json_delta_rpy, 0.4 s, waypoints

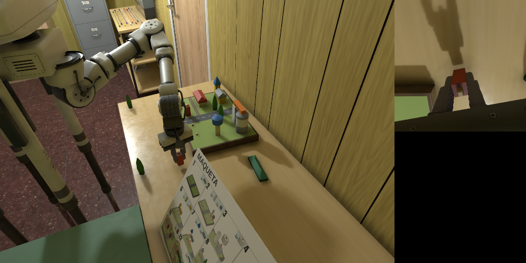R 550 -136 50, 0 0 -100, -95 -33 0, 21. Base. Camera 557 -801 686, 8 78 -62, 98 -16 -8

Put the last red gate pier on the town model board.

{"arm": {"position": {"x": 57.3, "y": 143.2, "z": 41.0}, "rotation": {"roll": -0.3, "pitch": -0.1, "yaw": -9.5}, "grip": 0.00}, "base": {"forward": -0.2, "left": 0.0, "turn_left": 0.0}}
